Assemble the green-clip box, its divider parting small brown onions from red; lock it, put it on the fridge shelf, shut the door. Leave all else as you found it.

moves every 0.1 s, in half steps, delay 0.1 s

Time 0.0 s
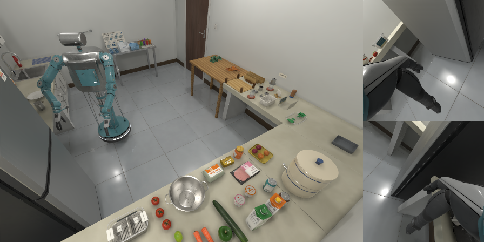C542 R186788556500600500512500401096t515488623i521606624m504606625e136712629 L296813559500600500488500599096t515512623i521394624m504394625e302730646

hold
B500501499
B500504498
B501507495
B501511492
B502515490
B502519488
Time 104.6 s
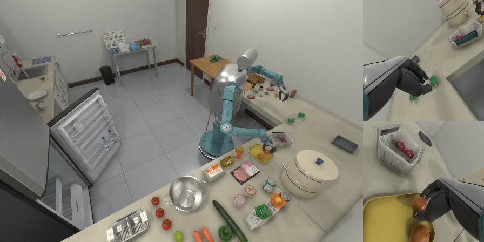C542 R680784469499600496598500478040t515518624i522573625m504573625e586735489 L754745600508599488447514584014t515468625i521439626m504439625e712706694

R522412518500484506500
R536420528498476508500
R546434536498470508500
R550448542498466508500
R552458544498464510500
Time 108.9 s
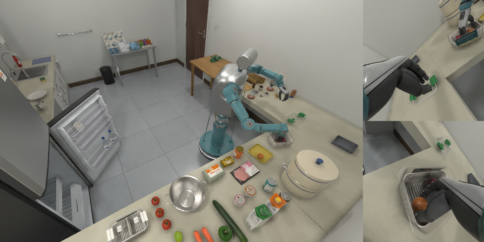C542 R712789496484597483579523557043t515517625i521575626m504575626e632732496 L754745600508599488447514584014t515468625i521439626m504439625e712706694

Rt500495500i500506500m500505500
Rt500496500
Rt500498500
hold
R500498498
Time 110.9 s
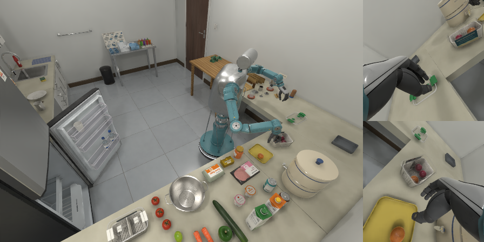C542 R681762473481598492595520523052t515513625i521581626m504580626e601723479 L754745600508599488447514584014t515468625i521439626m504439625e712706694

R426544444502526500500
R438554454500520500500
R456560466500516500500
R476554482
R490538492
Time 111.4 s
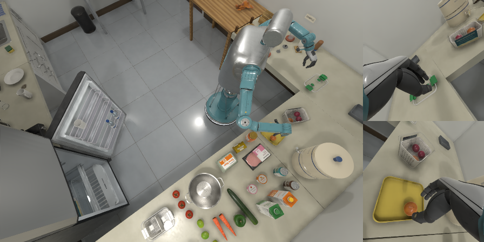C569 R682818341481598495597520514052t515513625i521581626m504580626e599764351 L755788488509599489439514578014t515468625i521439626m504439625e704749578

R498522500
hold
R502502500
R502500500
hold
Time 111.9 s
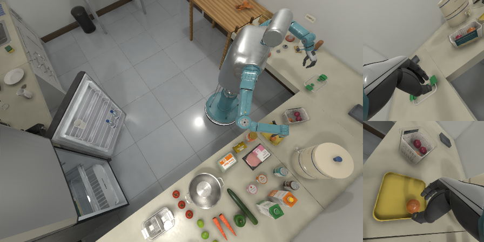C569 R682822341481598495597520514052t515513625i521581626m504580626e598766351 L755788488509599489439514578014t515468625i521439626m504439625e704749577

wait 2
R500512500t500496500i500504500m500504500
R500526500
R500538500
R500544498
R500540500
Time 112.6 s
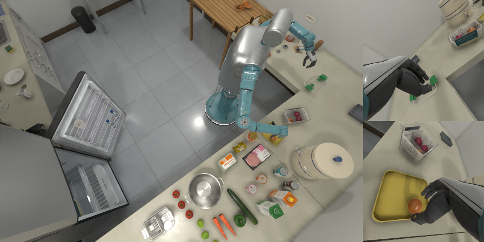C569 R682827341480598495597520514059t515510625i521584626m504584626e599768353 L755788488509599489439514578014t515468625i521439626m504439625e704749577

R500532500
R500516500
R500506500
R500500500
hold
hold
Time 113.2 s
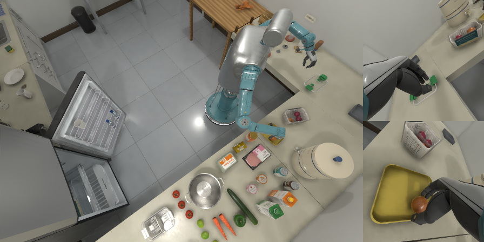C569 R682834341481598495597520514059t515510625i521584626m504584626e600770354 L755788488509599489439514578014t515468625i521439626m504439625e704749577

Rt500506500i500496500m500494500
Rt500512500i500490500m500489500
Rt500512500i500489500m500488500
Rt500511500i500488500m500488500
Rt500498500i500494500m500500499
Rt500502499i500498499m500498499
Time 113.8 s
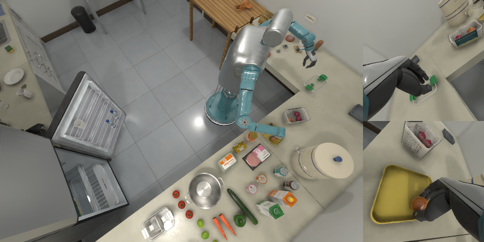C569 R682834341481598495597520514041t515518625i521574626m504574626e600770354 L755788488509599489439514578014t515468625i521439626m504439625e704749577

Rt501509498i500496498m501498498
Rt501515497i500495498m501496499
R500492500t501511498i500495499
R500476500t500511498i500494499
R502454500t500512498i499492499m500495499
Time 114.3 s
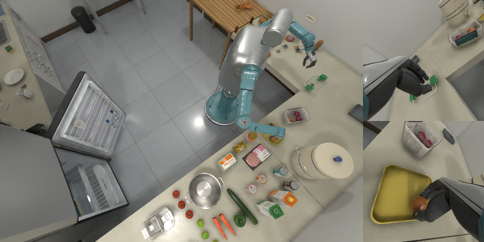C569 R682833341480598495597520514040t516519624i521574625m504574625e600770354 L755788488509599489439514578014t515468625i521439626m504439625e704749577

R504434502500502500500
R511420511
R523418527500504500500t501512498
R538424542500508500500
R550438558500510500500
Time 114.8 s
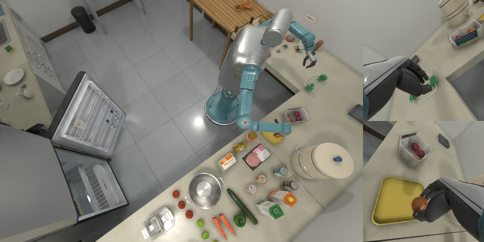C569 R684816343481598495597520513040t515519624i521573625m504574625e600765351 L755788488509599489439514578014t515468625i521439626m504439625e704749577

R559448569500512500500
R565454573502512500500
R566462575502512500500
R568472578500512500500
R570484580500514500500
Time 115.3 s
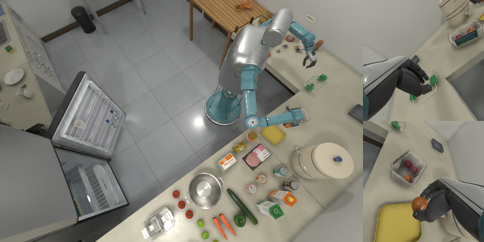C569 R699803361480598498598520502040t515519624i521573625m504574625e616768354 L755788488509599489439514578014t515468625i521439626m504439625e704749577

R570496580500514498500
R570506580500514498500
R570512580500514500500
R563524573500512500500
R552540562500510498500
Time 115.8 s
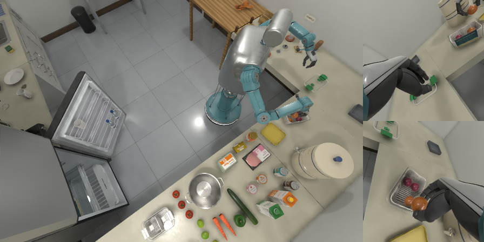C569 R718802382480598500597520490040t515519624i521573625m504574625e638773365 L755788488509599489439514578014t515468625i521439626m504439625e704749577

R534546540500506498500
R514542518
R504528504
R500514500
R500506500
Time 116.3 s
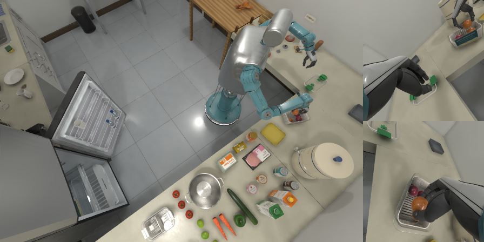C569 R726812391480598501597520485040t515519624i521573625m504574625e644777373 L755788488509599489439514578014t515468625i521439626m504439625e704749577

hold
hold
hold
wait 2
R496514500500502500500
R494532501500504500500
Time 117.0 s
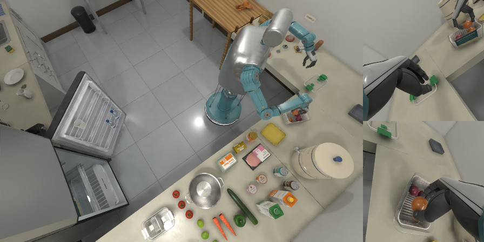C569 R726812391481598501597519485040t515519624i521573625m504574625e644777373 L755788488509599489439514578014t515468625i521439626m504439625e704749577

R492550503500506502500m500494498
R494560503500506500500
R496560504
R498554502
R500542502
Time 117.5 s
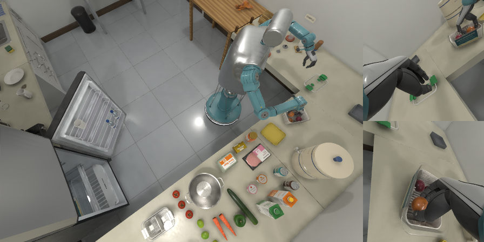C569 R724825391480598502596520481040t515519624i521573625m504574625e641781376 L755788488509599489439514578014t515468625i521439626m504439625e704749577

R500532500
R500516500
R500506500
hold
hold
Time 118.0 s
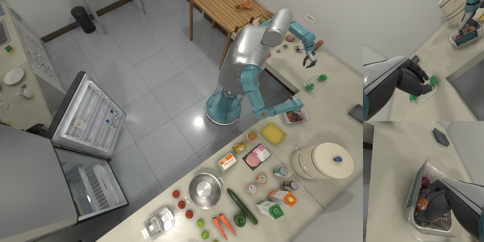C569 R724832392480598502596520481040t515519624i521573625m504574625e640783377 L755788488509599489439514578014t515468625i521439626m504439625e704749577

hold
Rt500506499i500496499m500497499
Rt500501500i500499500m500499500
Rt500499500i500501500m500501500
Rt500499500i500502500m500502500
Rt500498500i500503500m500503500
Rt500497500i500503500m500503500
Ri500503500m500503500
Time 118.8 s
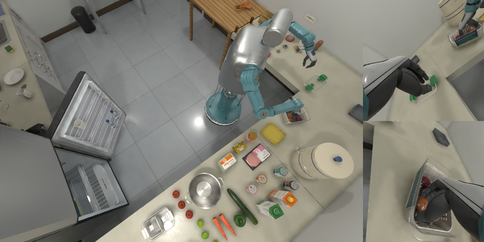C569 R724832392480598502596520481045t515516624i521576625m504576625e640783377 L755788488509599489439514578014t515468625i521439626m504439625e704749577

Rt500499500
hold
Ri500501500
R500492500
R500480500
R502462498
R502444498
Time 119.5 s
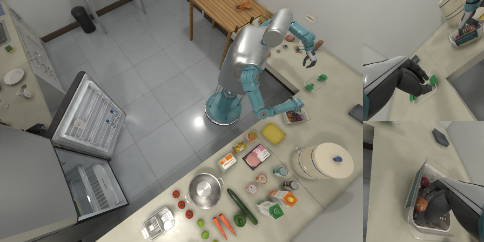C569 R724830392480598502596520481049t515515624i521579625m504579625e640783377 L755788488509599489439514578014t515468625i521439626m504439625e704749577

R504430498
R506424497
R508430497
R506450497
R504472498
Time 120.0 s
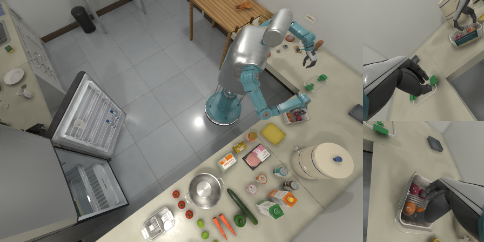C569 R726813391481598502596519481049t515515624i521579625m504579625e644778374 L755788488509599489439514578014t515468625i521439626m504439625e704749577

R502488500
R500496500
hold
hold
hold
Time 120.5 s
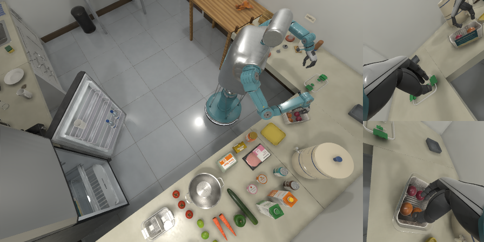C569 R726809391480598502596520481049t515515624i521579625m504579625e645776374 L755788488509599489439514578014t515468625i521439626m504439625e704749577

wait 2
Lt500501500i500497500
Lt499510502i499487503m500507494
Lt499526502i497471502m501518476
Lt500537499i495462498m501518460
Lt501535496i495469495m502510462
Lm501500474
Lm501499487
